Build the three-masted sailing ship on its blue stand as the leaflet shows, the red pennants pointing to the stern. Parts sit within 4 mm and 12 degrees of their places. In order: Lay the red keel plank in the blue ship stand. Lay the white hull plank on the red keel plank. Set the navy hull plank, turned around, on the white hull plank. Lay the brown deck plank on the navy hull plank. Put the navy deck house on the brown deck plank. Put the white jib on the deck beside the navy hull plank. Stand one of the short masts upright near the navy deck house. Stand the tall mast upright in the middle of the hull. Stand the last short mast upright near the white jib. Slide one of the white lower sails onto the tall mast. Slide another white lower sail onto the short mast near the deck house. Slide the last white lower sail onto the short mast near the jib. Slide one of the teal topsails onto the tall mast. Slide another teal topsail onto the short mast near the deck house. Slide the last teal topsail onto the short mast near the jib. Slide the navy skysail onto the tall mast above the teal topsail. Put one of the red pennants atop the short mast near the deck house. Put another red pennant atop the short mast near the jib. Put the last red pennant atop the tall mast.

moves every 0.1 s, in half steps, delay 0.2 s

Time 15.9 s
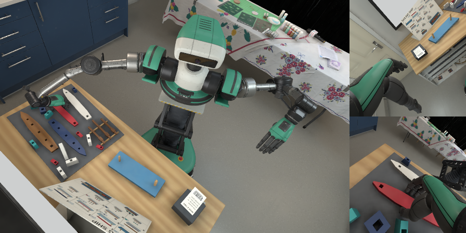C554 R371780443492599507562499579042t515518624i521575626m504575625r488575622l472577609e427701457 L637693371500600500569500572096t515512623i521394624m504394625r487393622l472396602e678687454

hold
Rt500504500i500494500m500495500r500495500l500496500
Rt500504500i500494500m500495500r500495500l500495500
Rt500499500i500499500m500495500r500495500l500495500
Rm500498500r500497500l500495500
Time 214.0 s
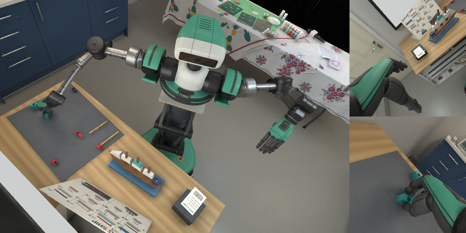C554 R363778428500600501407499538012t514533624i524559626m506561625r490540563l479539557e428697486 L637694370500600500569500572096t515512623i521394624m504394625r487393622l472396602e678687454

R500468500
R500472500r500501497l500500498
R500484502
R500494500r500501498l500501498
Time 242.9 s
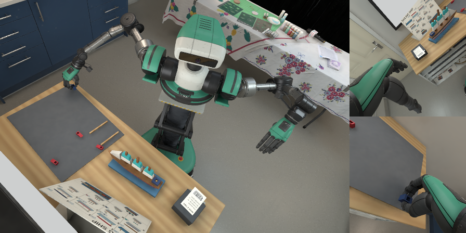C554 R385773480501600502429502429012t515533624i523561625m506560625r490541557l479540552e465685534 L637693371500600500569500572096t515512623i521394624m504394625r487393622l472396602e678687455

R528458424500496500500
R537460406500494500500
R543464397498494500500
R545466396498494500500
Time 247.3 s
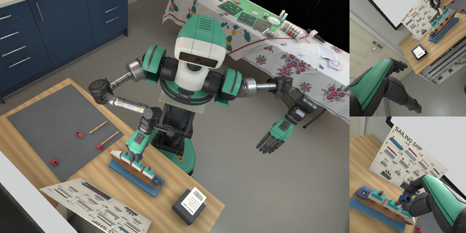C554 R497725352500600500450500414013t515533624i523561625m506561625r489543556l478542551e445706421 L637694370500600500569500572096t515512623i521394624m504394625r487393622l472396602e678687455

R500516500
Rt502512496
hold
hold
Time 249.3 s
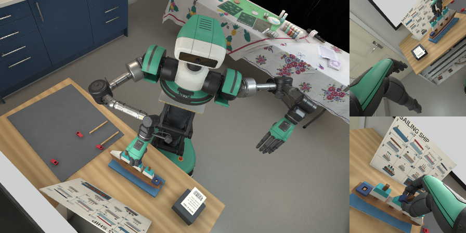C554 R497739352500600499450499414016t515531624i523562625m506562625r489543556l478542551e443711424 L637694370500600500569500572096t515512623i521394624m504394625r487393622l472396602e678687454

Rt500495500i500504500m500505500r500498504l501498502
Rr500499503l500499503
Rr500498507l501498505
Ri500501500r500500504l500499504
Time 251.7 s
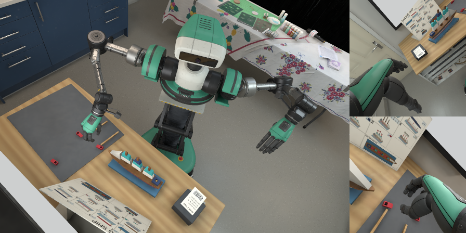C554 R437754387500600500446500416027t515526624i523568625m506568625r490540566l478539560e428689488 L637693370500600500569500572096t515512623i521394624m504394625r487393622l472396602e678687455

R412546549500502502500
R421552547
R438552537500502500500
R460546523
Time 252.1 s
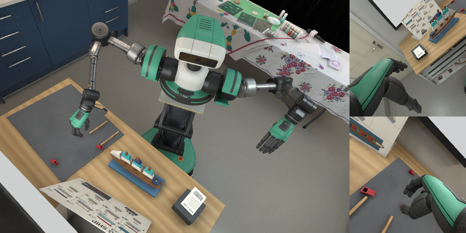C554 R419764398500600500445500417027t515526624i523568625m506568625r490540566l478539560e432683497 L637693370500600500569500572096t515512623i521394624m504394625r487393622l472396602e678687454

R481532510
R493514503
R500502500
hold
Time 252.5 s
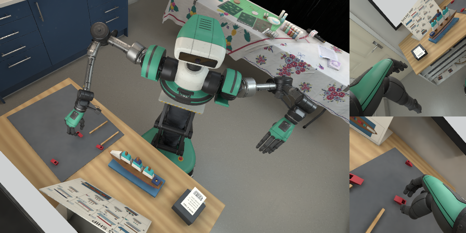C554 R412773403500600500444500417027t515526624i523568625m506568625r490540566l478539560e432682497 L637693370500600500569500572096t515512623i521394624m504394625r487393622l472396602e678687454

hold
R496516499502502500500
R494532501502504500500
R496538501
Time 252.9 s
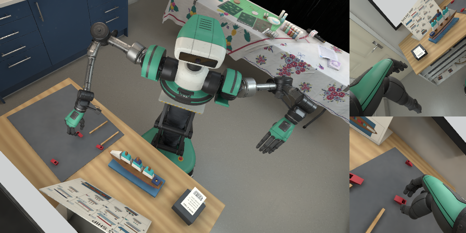C554 R411774403500600500444500417027t515526624i523568625m506568625r490540566l478539560e432683496 L637693371500600500569500572096t515512623i521394624m504394625r487393622l472396602e678687454

R498532500
R500520500
hold
hold
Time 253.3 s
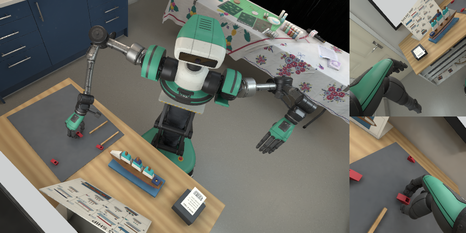C554 R411780403500600501443501418027t515526624i523568625m506568625r490540566l478539560e430686494 L637694370500600500569500572096t515512623i521394624m504394625r487393622l472396602e678687454

hold
Rt500505500i500496500m500495500
hold
Rt500505500i500495500m500494500
Rt500504500i500495500m500494500
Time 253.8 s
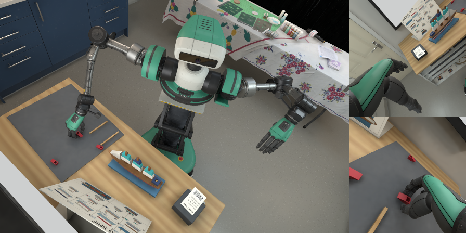C554 R411780403500600501443501418020t515530624i523565625m506564626r490540566l478539560e430686494 L637694370500600500569500572096t515512623i521394624m504394625r487393622l472396602e678687454

Rt500504500i500495500m500494500
R500500500t500499500i500497500m500499500
Rt500506498m500498498r500500499l501500499
Rt501512496i499497498m499495497r500500497l501500498
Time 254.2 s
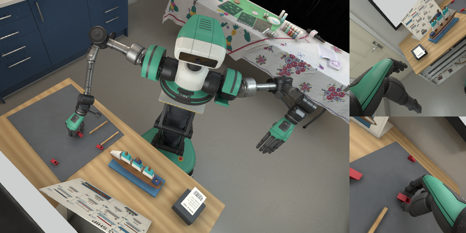C554 R411780403500600501443500418014t515531625i524561626m507560626r490540566l478539560e430686494 L637694371500600500569500572096t515512623i521394624m504394625r487393622l472396602e678687454

Rt501516495i499495498m499493497l501500497
Rr500500497
R500492500i499493498r500500497l501500498
R500480500t501513496r500500497l500500498
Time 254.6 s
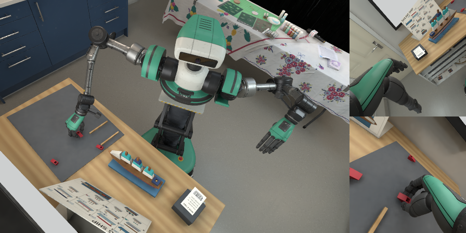C554 R411780403500600501443501418013t515533624i523561625m506560625r490540563l479540557e430686494 L637694371500600500569500572096t515512623i521394624m504394625r487393622l472396602e678687454

R500470500r500500497l500500498
R500470500
R500476500r500501497l500501498
hold
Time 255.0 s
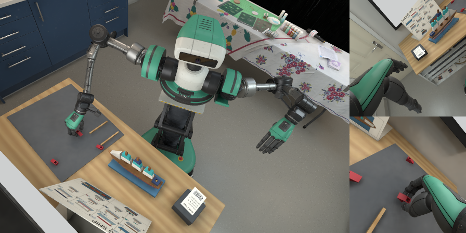C554 R411776403500600501443501418012t515533624i523561625m506560625r490540560l479540555e431684495 L637693370500600500569500572096t515512623i521394624m504394625r487393622l472396602e678687454

hold
Rr500501498l500501498
hold
R506490493
R513472478r500501499
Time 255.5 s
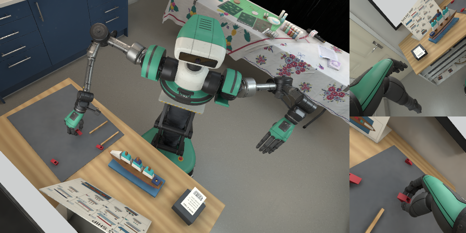C554 R411774403500600501443501418012t515533624i523561625m506560625r490541557l478541552e431683496 L637694370500600500569500572096t515512623i521394624m504394625r487393622l472396602e678687454

R529458455500498500500
R543452432500496500500
R555450416500496498500
R560452411500496498500
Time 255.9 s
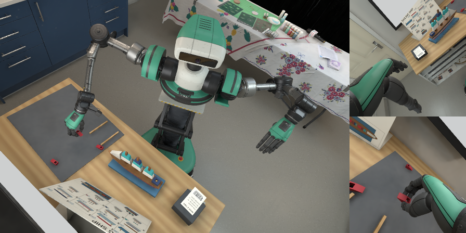C554 R416767395500600501444501417012t515533624i523561625m506560625r490542556l478541551e430685493 L637693371500600500569500572096t515512623i521394624m504394625r487393622l472396602e678687454

R564454412498496500500
R568454413498496500500
R571452416
R574452421500496500500
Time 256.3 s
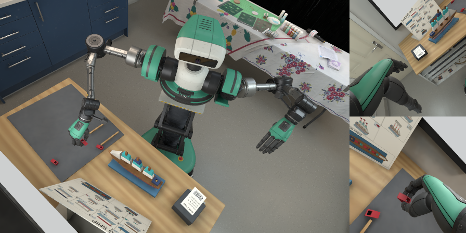C554 R429758376501600500446501416012t515533624i523561625m506560625r490542556l478541551e426695480 L637693370500600500569500572096t515512623i521394624m504394625r487393622l472396602e678687454

R577452426498496501500e502538412
R582452431498496501500e509532410
R587450436498496500500e513522409
R593452444
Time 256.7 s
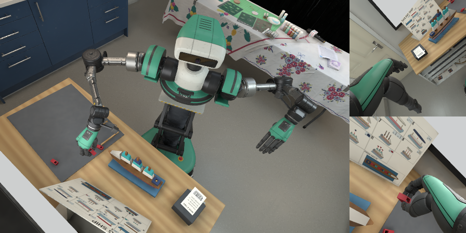C554 R442749362501600499448500415012t515533624i523561625m506560625r490542556l478541551e426702467 L637693370500600500569500572096t515512623i521394624m504394625r487393622l472396602e678687454

R596452451500496500500
R600452458
R602452467498496500500
R605452473498496500500
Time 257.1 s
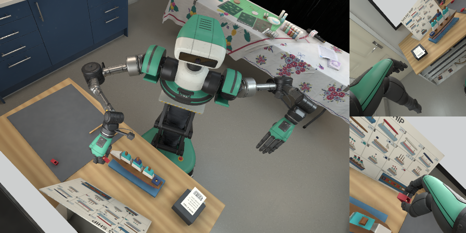C554 R464738350501600499450500413012t515533624i523561625m506560625r490542556l478541551e431707443 L637694370500600500569500572096t515512623i521394624m504394625r487393622l472396602e678687454

R606454480498496500500
R608454485500496500500e549486421
R610456487500496500500e552480426
R611458491500496500500e558480427
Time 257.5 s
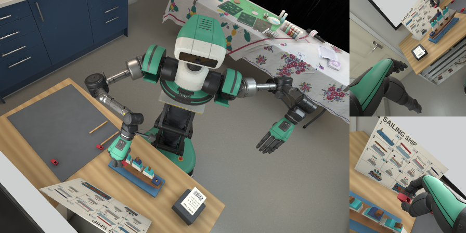C554 R486728345501600498452499412012t515533624i523561625m506560625r490542556l478541551e440706427 L637693370500600500569500572096t515512623i521394624m504394625r487393622l472396602e678687454

R606478494500496500500e558490438
R596508496498496500500e552504453
R571530496498496500500e537512472
R537544499
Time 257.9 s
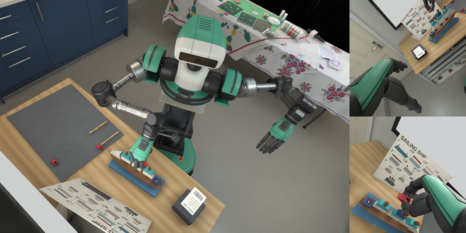C554 R505723343501600498454499411012t515533624i523561625m506560625r490542556l478541551e449704416 L637694370500600500569500572096t515512623i521394624m504394625r487393622l472396602e678687454

R510536500
R500520502
hold
hold
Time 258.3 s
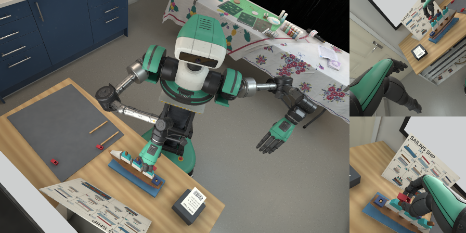C554 R512731343501600497455498410012t515533624i523561625m506560625r490542556l478541551e454707412 L637694370500600500569500572096t515512623i521394624m504394625r487393622l472396602e678687455

hold
R500500500
R500502500
R500506500
R500510500
R500518500
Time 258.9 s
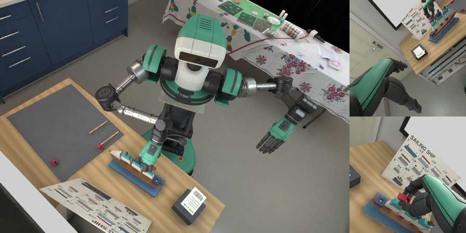C554 R512731343501600497456498410012t515533624i523561625m506560625r490542556l478541551e454707413 L637694370500600500569500572096t515512623i521394624m504394625r487393622l472396602e678687455

R500522500
R500516500
Rt500513496m500493497r499501500
hold
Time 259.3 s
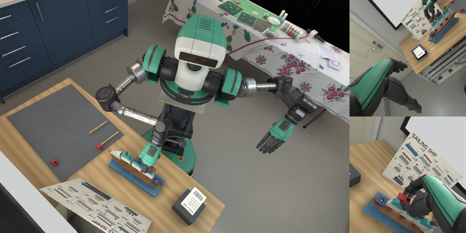C554 R512735343501600497456498410012t515533624i523561625m506560625r490542556l478541551e454709413 L637694370500600500569500572096t515512623i521394624m504394625r487393622l472396602e678687455

hold
R500508502
R500518502
R500522502
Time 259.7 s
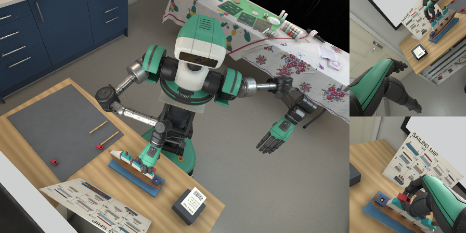C554 R512735343501600497456498410012t515533624i523561625m506560625r489543556l478542551e454709413 L637694370500600500569500572096t515512623i521394624m504394625r487393622l472396602e678687455

R498520500
R500512500
R500504500
hold
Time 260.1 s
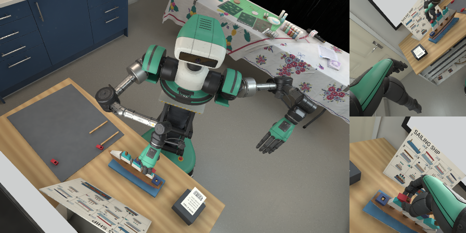C554 R512739343501600497456498410012t515533624i523561625m506560625r489543556l478542551e454711414 L637694370500600500569500572096t515512623i521394624m504394625r487393622l472396602e678687455

hold
Rt500507499i500496499m500496499
Rt499500500i500499500m500499500
Rt500499500i500501500m500501500
Rt500499500i500502500m500502500
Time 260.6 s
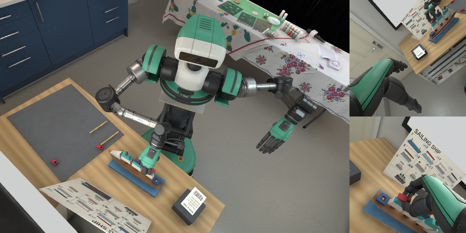C554 R512740343501600497456498410013t515532624i523560625m506560625r489543556l478542551e454711414 L637694370500600500569500572096t515512623i521394624m504394625r487393622l472396602e678687455

Rt500499500i500503500m500503500
Rt500498500i500503500m500503500
Rt500495500i500505500m500506500r500499502l500499501
Rr500498506l501498505
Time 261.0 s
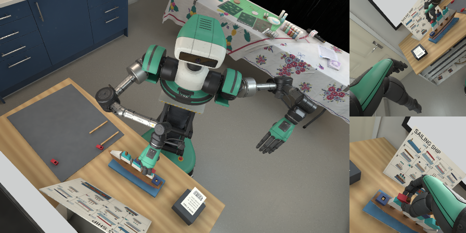C554 R512740343501600497456498410018t514530625i524563625m506563626r489543556l478542551e454711414 L637694370500600500569500572096t515512623i521394624m504394625r487393622l472396602e678687455

Rr500499505l500499504
Rt501499500l501499502
Rr500500502l500500502
hold
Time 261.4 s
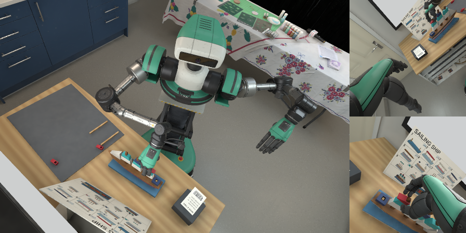C554 R512740343501600497456498410027t514526625i524567625m506568626r490541561l478540555e454711414 L637694370500600500569500572096t515512623i521394624m504394625r487393622l472396602e678687455

R500486500r500500502
R500462500r500500502l501500502
R479452493r500500502
R443464480e476474513
R411488469502502500500r500499501l500500501
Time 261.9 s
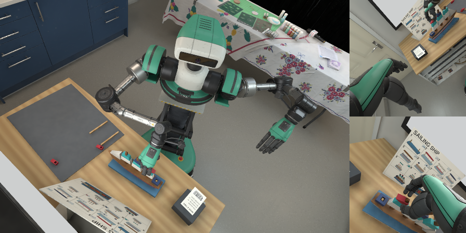C554 R512735343501600497456498410027t515526625i524568625m506568626r490541564l478540558e453709414 L637694370500600500569500572096t515512623i521394624m504394625r487393622l472396602e678687455

R395512465
R391528464500502500500r500499501
R391534466
R391532472500502500500
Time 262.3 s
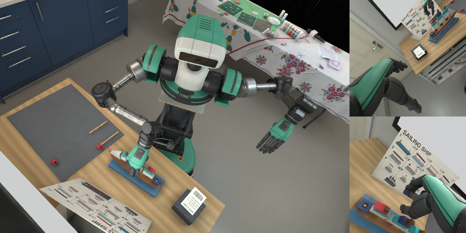C554 R497733338501600498455499411027t515526625i524568625m506568626r490540565l478539559e448707418 L637694371500600500569500572096t515512623i521394624m504394625r487393622l472396602e678687455

R390534478
R389534482e470498540
R388536488498502501500
R388534496
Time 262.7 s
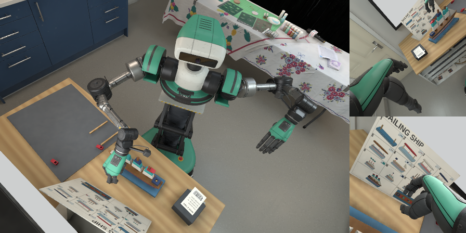C554 R474740332501600499454500411027t515526625i524568625m506568626r490540566l478539559e441709426 L637694370500600500569500572096t515512623i521394624m504394625r487393622l472396602e678687455

R388538506500502500500
R388536514
R390536523500502500500
R392536530
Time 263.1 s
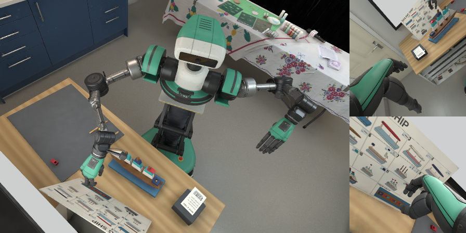C554 R451748331501600499453500412027t515526625i524568625m506568626r490540566l478539559e436710434 L637694370500600500569500572096t515512623i521394624m504394625r487393622l472396602e678687455

R396536539500502502500
R397534543500504502500e480490551
R400534550
R401534555
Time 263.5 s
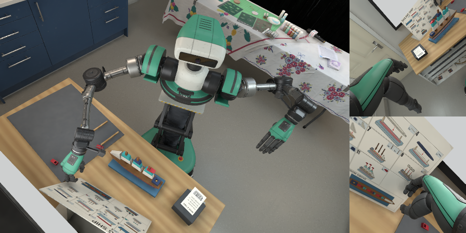C554 R429755337501600499453500412027t515526625i524568625m506568626r490540566l478539559e432710444 L637694370500600500569500572096t515512623i521394624m504394625r487393622l472396602e678687455

R404536559500502500500
R408536558
R413538555500502500500
R430542545
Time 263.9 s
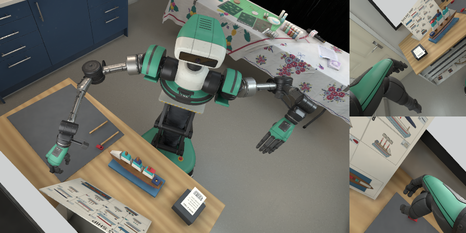C554 R406764350500600500451500413027t515526625i524568625m506568626r490540566l478539559e428708457 L637694370500600500569500572096t515512623i521394624m504394625r487393622l472396602e678687455

R456540531
R480532516
hold
hold
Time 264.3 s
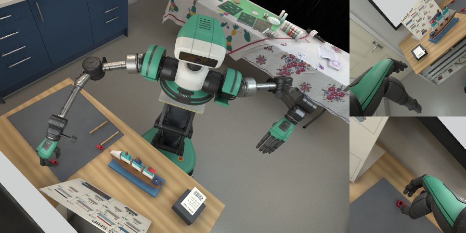C554 R394772358501600500451500413027t515526625i524568625m506568626r490540566l478539559e428709460 L637693371500600500569500572096t515512623i521394624m504394625r487393622l472396602e678687455

R500498500
hold
R500508500502500500500
R500526500503500503500
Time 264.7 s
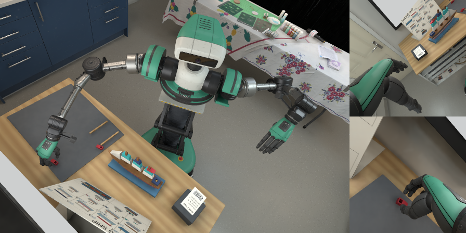C554 R394773358500600500451500413027t515526625i524568625m506568626r490540566l478539559e428709460 L637694370500600500569500572096t515512623i521394624m504394625r487393622l472396602e678687455

R502538500
R502540500
R500528500
R500514500
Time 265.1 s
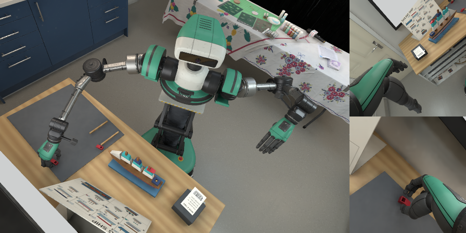C554 R394779359499600501451501413027t515526625i524568625m506568626r490540566l478539559e428711459 L637694370500600500569500572096t515512623i521394624m504394625r487393622l472396602e678687455

R500502500
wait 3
Rt500503500i500497500m500496500
Rt500505500i500495500m500494500
Ri500495500m500494499
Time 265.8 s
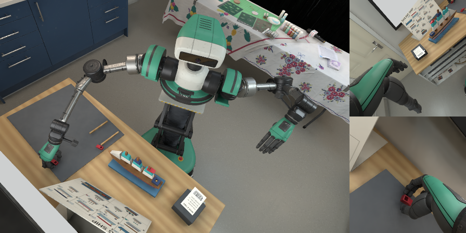C554 R394781359499600501451501413027t515526624i524567625m506568626r490540566l478539559e429712458 L637694371500600500569500572096t515512623i521394624m504394625r487393622l472396602e678687455

Rt500506500i500495500m500494500
Rt500506500i500495500m500494500
Rt500507499i500495500m500495500
Rt500506499i500494500m500494499
